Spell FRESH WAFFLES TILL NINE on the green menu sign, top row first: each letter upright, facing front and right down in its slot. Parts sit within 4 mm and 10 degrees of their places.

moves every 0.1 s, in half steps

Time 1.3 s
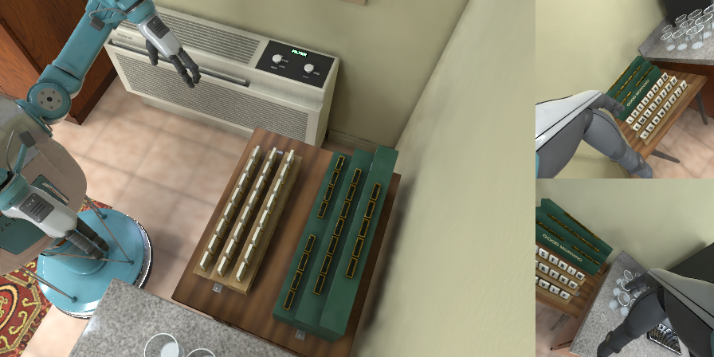C563 R408680313500600500583500444096t515488623i521606624m504606625e338653276 L440687416500600500417500556096t515512623i521394624m504394625e391688473

hold
R500498500
R500496500 L500502500
R498490502e508504497 Le502500502
R498486502e512504497
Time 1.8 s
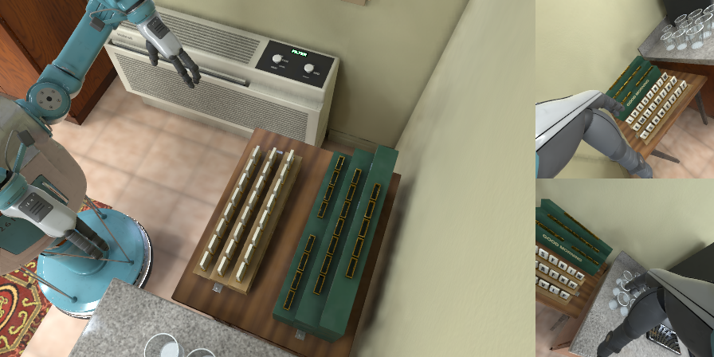C563 R407679313500600500583500444096t515488623i521606624m504606625e339654276 L440687416500600500417500556096t515512623i521394624m504394625e392688473

R500482502e508496499 Le497494506
R500480500e506492503 Le493490507
R500474500e504488502 Le487484509
R500472500e502484504 Le481478512
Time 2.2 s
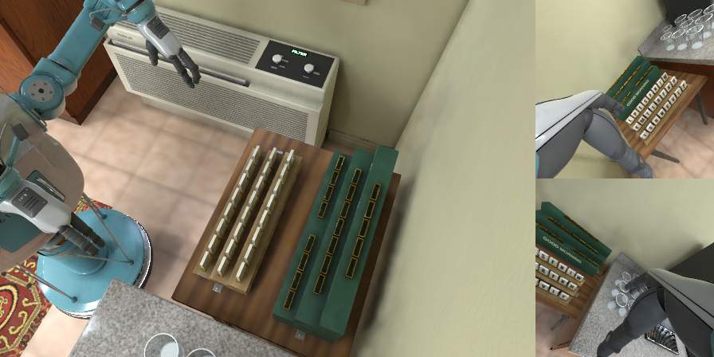C563 R407676314500600500583500444096t515488623i521606624m504606625e340652277 L440687416500600500417500556096t515512623i521394624m504394625e390686475

R500468500e502480504 Le477470514
R498464500e502476504 L500502500e473464516
R500462500e499474506 Le471460516
R500460500e499472508 Le473460514
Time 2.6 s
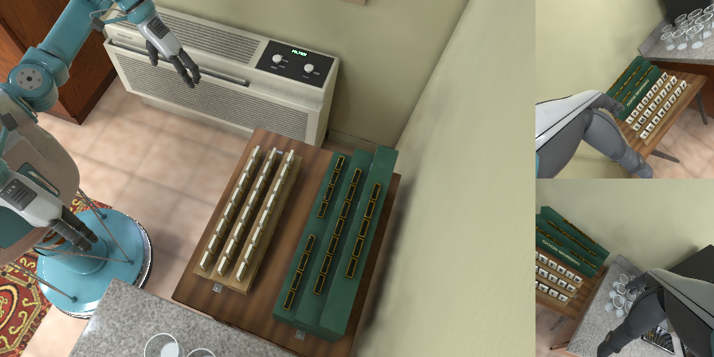C563 R407668314500600500583500444096t515488623i521606624m504606625e340647278 L440687416500600500417500556096t515512623i521394624m504394625e385679478

R500458500e499472508 Le475460514
R500456500e499470508 Le475458512
R500454500e499468510 Le477458512
R500456500e499468510 Le481460510
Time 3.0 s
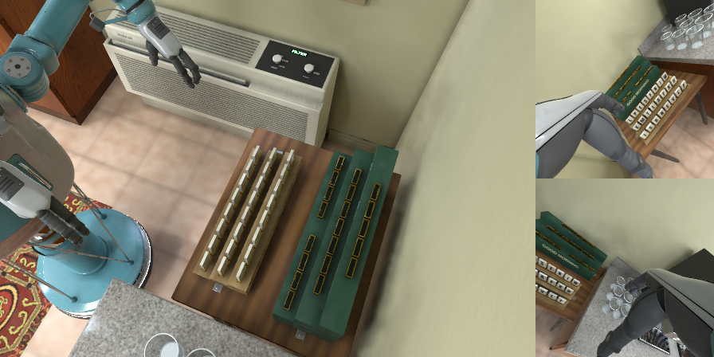C563 R407658314500600500583500444096t515488623i521606624m504606625e340641280 L440687416500600500417500556096t515512623i521394624m504394625e380670481

R502454500e499468510 Le483460511
R502454500e499468510 Le483458509
R500458500e499468508 Le483458509
R500462500e499470506 Le487458507
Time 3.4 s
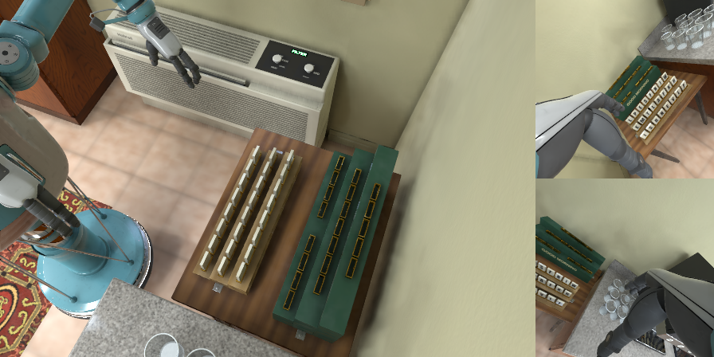C563 R407649314500600500583500444096t515488623i521606624m504606625e340634282 L440687416500600500417500556096t515512623i521394624m504394625e376662482

R500460500e499468506 Le487458507
R500458498e499468506 Le489458507
R500460500e499468506 Le492458505
R502464500e501470506 L500498500e492458505
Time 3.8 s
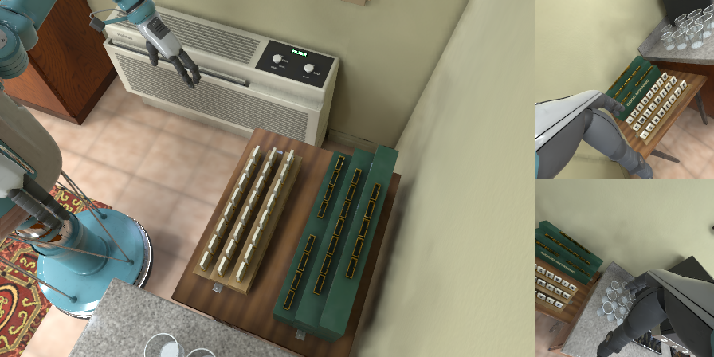C563 R407640314500600500583500444096t515488623i521606624m504606625e340627283 L440687416500600500417500556096t515512623i521394624m504394625e374653484

R502466500e502472504 Le494458505
R500468498e502472502 Le496460504
R500472500e502478502 Le496466504
R500476500e502484504 Le498474502
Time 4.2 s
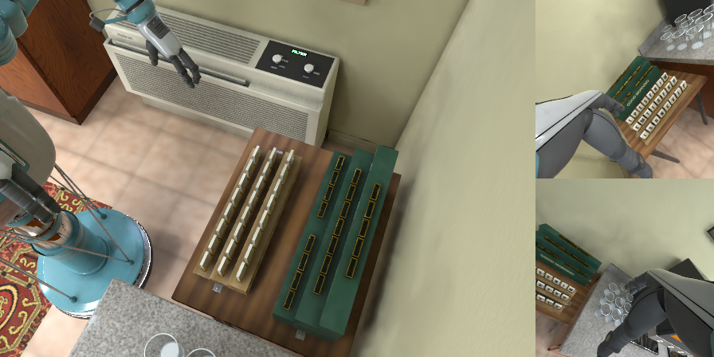C563 R407633313500600500583500444096t515488623i521606624m504606625e340621284 L440687416500600500417500556096t515512623i521394624m504394625e373645485

R502478500e504488504 L500498500e498480502
R502482498e504492504 Le498484502
R500486500e504496504
R500492500e506502505
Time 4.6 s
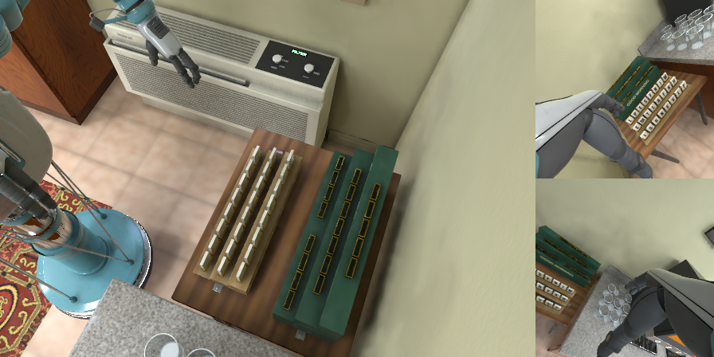C563 R408629313500600500583500444096t515488623i521606624m504606625e341620285 L440687416500600500417500556096t515512623i521394624m504394625e373641485

Re504504502
hold
hold
hold
B501501500
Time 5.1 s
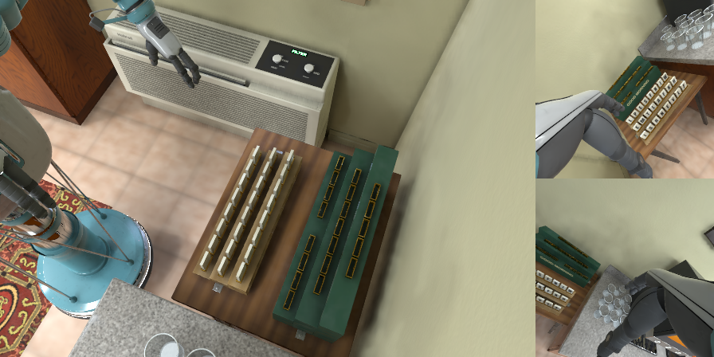C563 R408629313500600500583500444096t515488623i521606624m504606625e342620285 L440687416500600500417500556096t515512623i521394624m504394625e373641485

B507506499
B517513497
B527521495
B535528494
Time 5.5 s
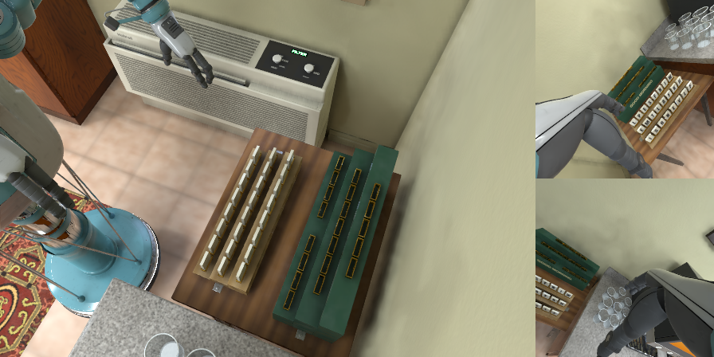C563 R415629313500600500583500444096t515488623i521606624m504606625e349620286 L448687415500600500417500556096t515512623i521394624m504394625e382641485

B542533494
B547537493
B550539492
B550539492
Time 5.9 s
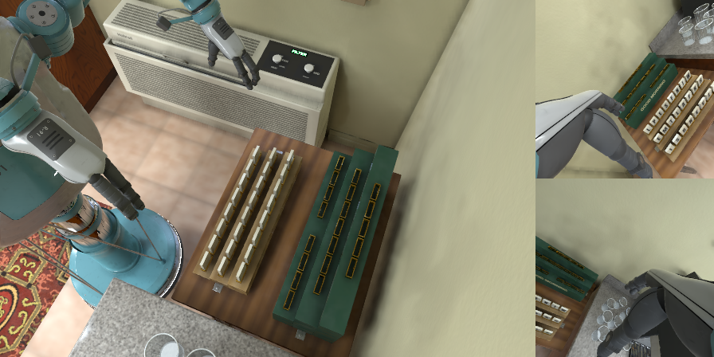C563 R443629313500600500581500442096t515488623i521606624m504606625e373620287 L478687414500600500419500558096t515512623i521394624m504394625e410641485

B548538492
B545535492
B540531493
B533526495
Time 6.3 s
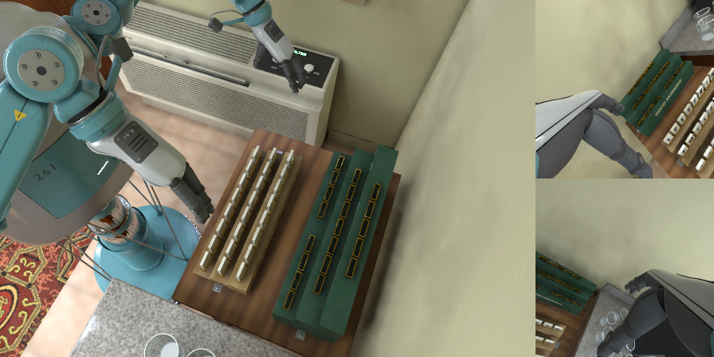C563 R466629311500600500580500440096t515488623i521606624m504606625e396620287 L504687412500600500420500560096t515512623i521394624m504394625e438641484

B524519496
B515512498
hold
hold
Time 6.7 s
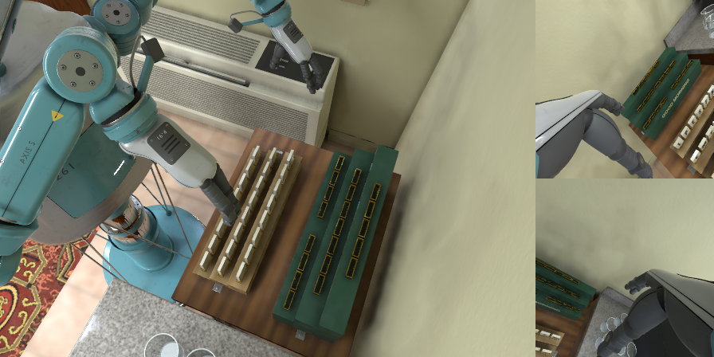C563 R473629311500600500580500440096t515488623i521606624m504606625e405620287 L511687411500600500420500560096t515512623i521394624m504394625e448641484

hold
hold
hold
hold
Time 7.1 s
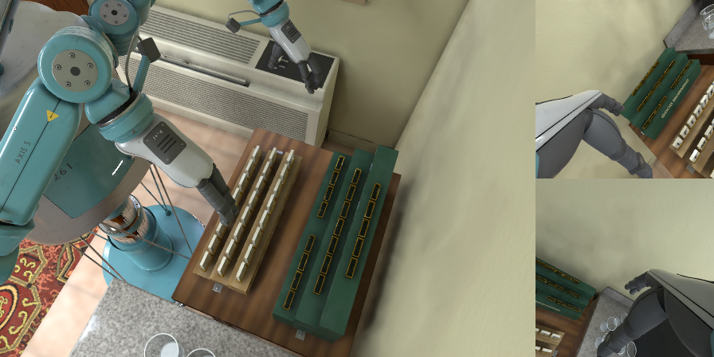C563 R472629311500600500580500440096t515488623i521606624m504606625e404620287 L510687411500600500420500560096t515512623i521394624m504394625e448641484

hold
hold
E493509
E477528
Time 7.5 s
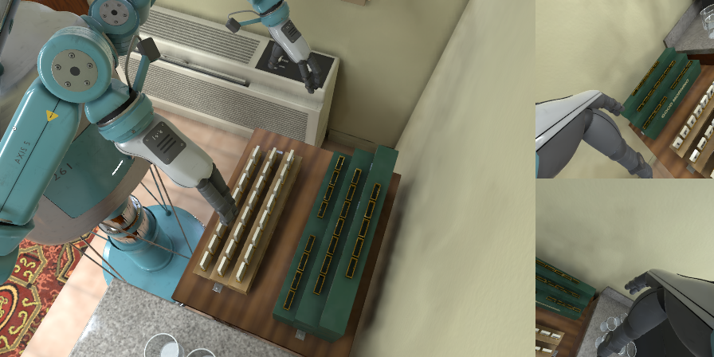C563 R472629311500600500580500440096t515488623i521606624m504606625e405620287 L510687411500600500420500560096t515512623i521394624m504394625e448641484

E462546
E459549
hold
hold
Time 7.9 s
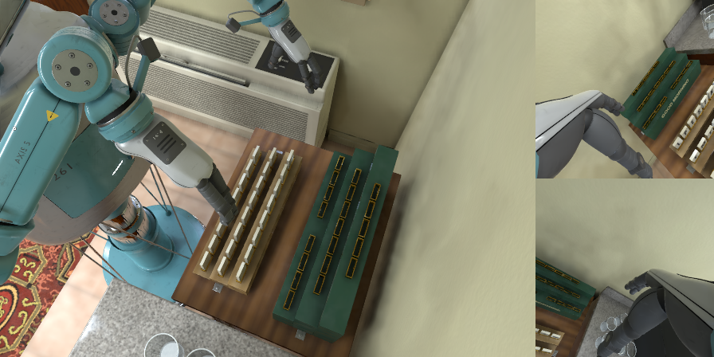C563 R472629311500600500580500440096t515488623i521606624m504606625e405620287 L510687411500600500420500560096t515512623i521394624m504394625e448641484

hold
hold
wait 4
Li499500500m500510500
Li497500500m500534493
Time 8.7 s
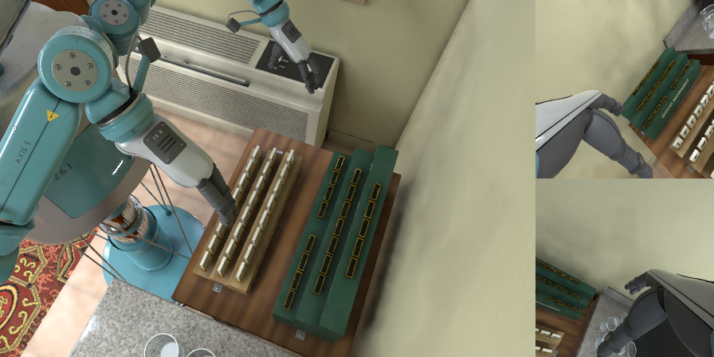C563 R472629311500600500580500440096t515488623i521606624m504606625e405620287 L510687411500600500420500560096t515512623i521394624m504396625e448641484

Li495500500m501554471
Li495500500m502547457
Lm502525463
hold
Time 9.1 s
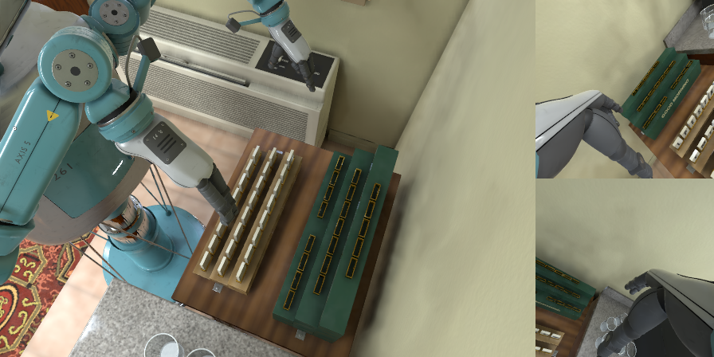C563 R472629311500600500580500440096t515488623i521606624m504606625e405620287 L510687411500600500420500560073t515512623i516395624m506453589e448641484

Lm500502493
Lm500500495
hold
hold
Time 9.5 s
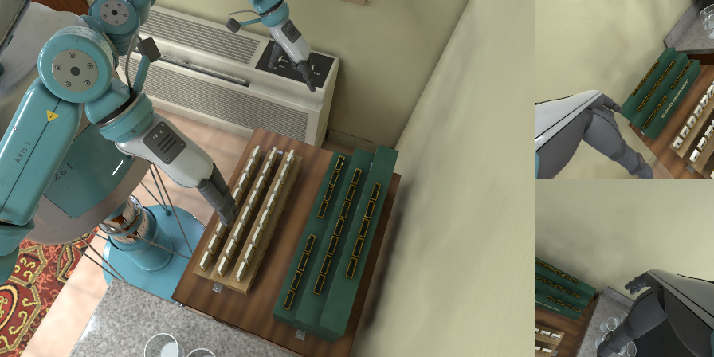C563 R472629311500600500580500440096t515488623i521606624m504606625e405620287 L510687411500600500420500560072t515512623i515395624m506456575e448641484

hold
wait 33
L497506490500496498500t500495502i500510502
L493514479500494498500t500490502i500516502
L489522465498492498500t500489501i500515501
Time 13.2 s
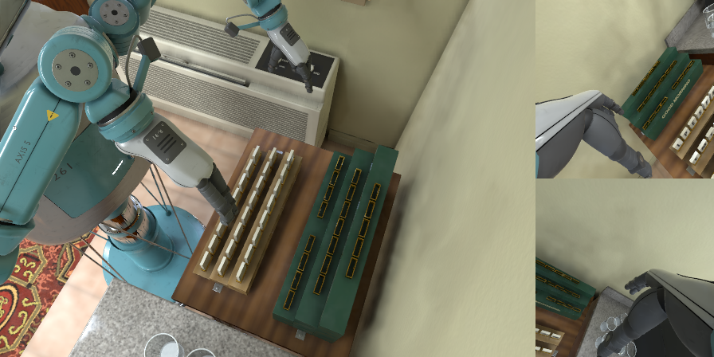C563 R472629311500600500580500440096t515488623i521606624m504606625e405620287 L509688409501600500419501559062t515507624i515404626m506456575e449641484

L487526455497492496500t500488500i500511500
L484532448497492496500t500490500i500511500
L481536442500492498500t500490500i500511500
L481540440500492498500t500489500i500511500
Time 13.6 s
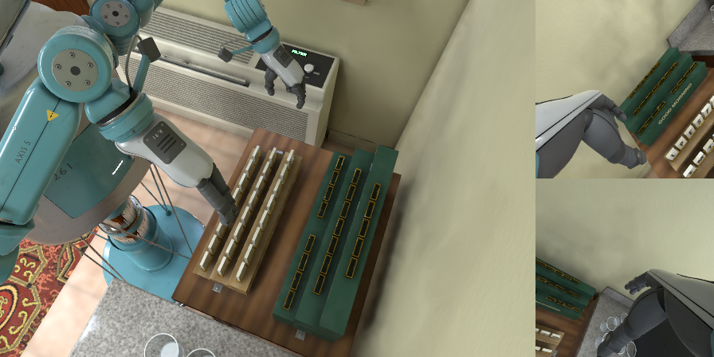C563 R472629311500600500580500440096t515488623i521606624m504606625e405620287 L506695399503600499416503554041t515493625i515420626m506456575e457644480

L481540438497492496500t500490500i500512500
L481542440497492496500t500491500i500513500
L481542440498490498500t500491500i500506500
L481542440500490498500t500490500i500506500
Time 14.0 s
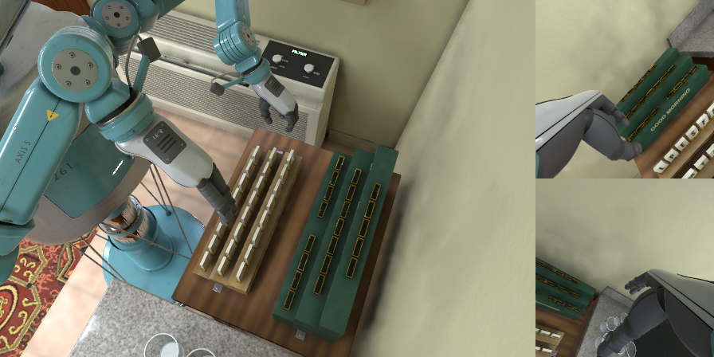C563 R472629311500600500580500440096t515488623i521606624m504606625e405620287 L503702388505600498413505549024t515483625i515433626m506456575e468653472

L481544442499492496500t500489500
L482546444499492496500t500497499i500507499m500500499
L480548444498492498500t501488497i502514496m500500497
L482548444497492496500t500499500i500500499m500501500
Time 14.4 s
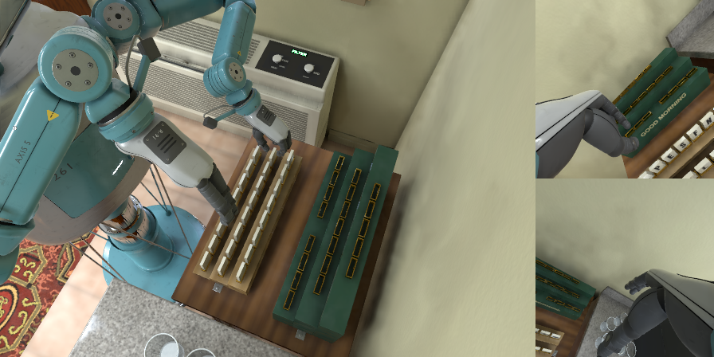C563 R472629311500600500580500440096t515488623i521606624m504606625e405620287 L499713374507600497410507542008t516472624i516442624m506456573e478665459

L484550446499492496500t499499501i499494501m500500501e529552435
L484550448499492496500
L485552450498492498500
L483558454498492498500t500499500i500499500
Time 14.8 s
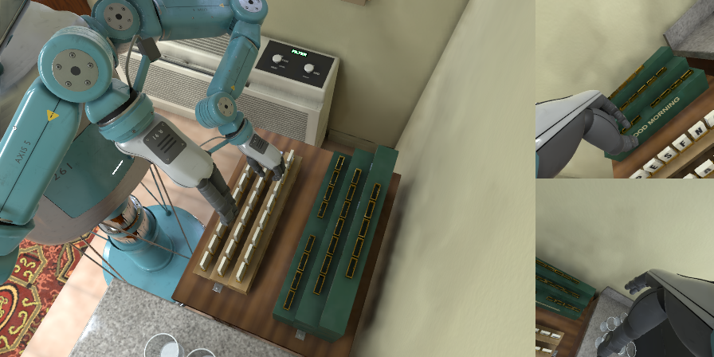C563 R472629311500600500580500440096t515488623i521606624m504606625e405620287 L495724363509600497408510537009t515471625i515437625m506456575e483676446

L485558456499492496500
L486562460499492496500
L489564465497492496500
L492560475
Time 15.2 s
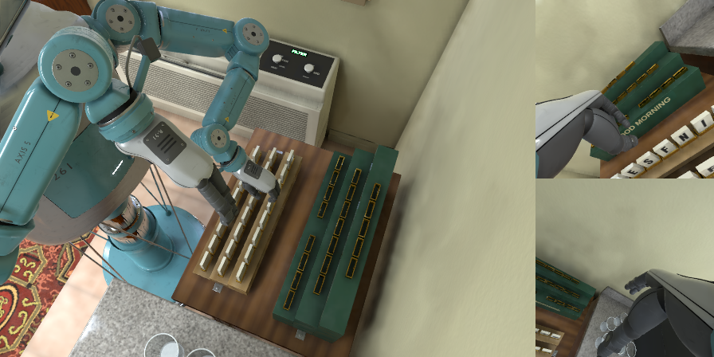C563 R472629311500600500580500440096t515488623i521606624m504606625e405620287 L493737354511599496406512531008t515470625i516437625m506456575e482687435

L494552485e493522481
L497540492500500500500
L499528496
L498516500
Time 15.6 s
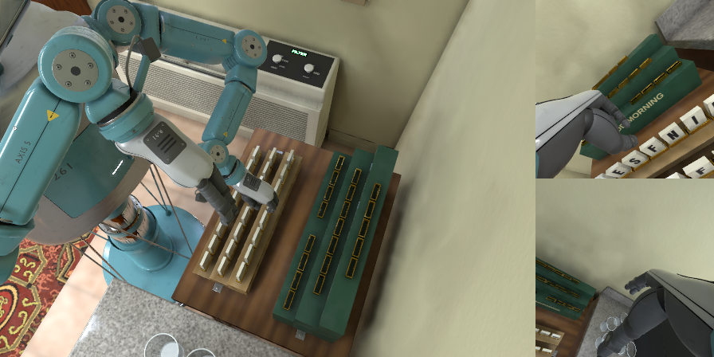C563 R472629311500600500580500440096t515488623i521606624m504606625e405620287 L492745352512599496405512530008t515470625i516437625m506456575e481691432

L500506500
hold
hold
hold
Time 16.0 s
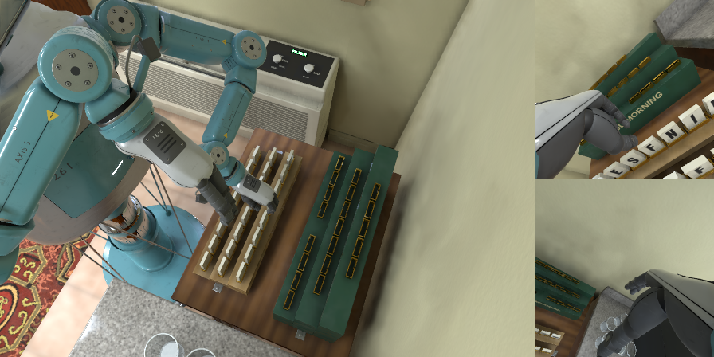C563 R472629311500600500580500440096t515488623i521606624m504606625e405620287 L492746352512599496406512530008t515470625i516437625m506456575e481691432

L500488500
L500484502
L500516502
L498554502
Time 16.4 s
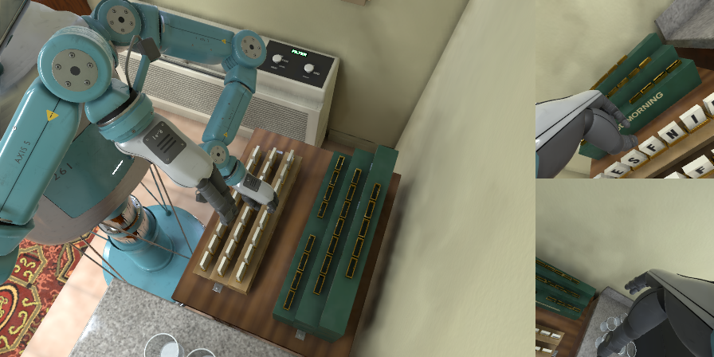C563 R472629311500600500580500440096t515488623i521606624m504606625e405620287 L492746352512599496406512530008t515470625i516437625m506456575e480691432

L498572500
L498566500
L498554500e491516495
L500540502
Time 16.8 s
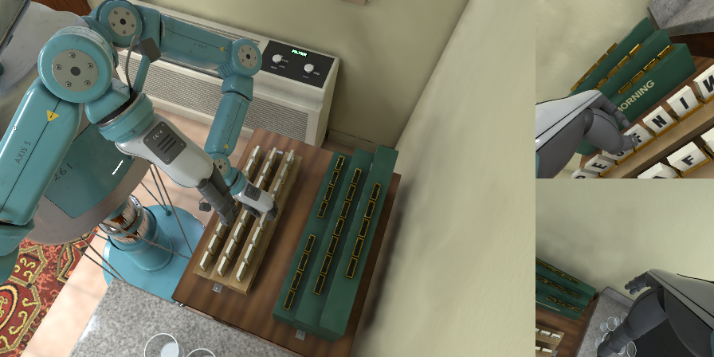C563 R472629311500600500580500440096t515488623i521606624m504606625e405620287 L492760352512599496406512530008t515470625i516437625m506456575e477696431

L500522500
hold
hold
hold
Lt500494500i500504501
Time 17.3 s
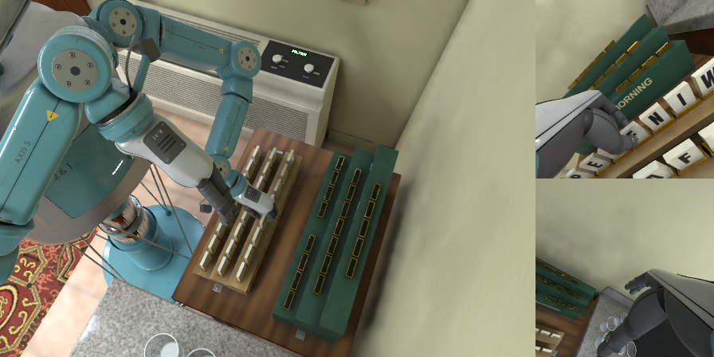C563 R472629311500600500580500440096t515488623i521606624m504606625e405620287 L492762352512599496406512530008t515470625i516437625m506456575e477697431

hold
Lt500494500i500506500
Lt500494500i501508500
Lt500495500i501507500
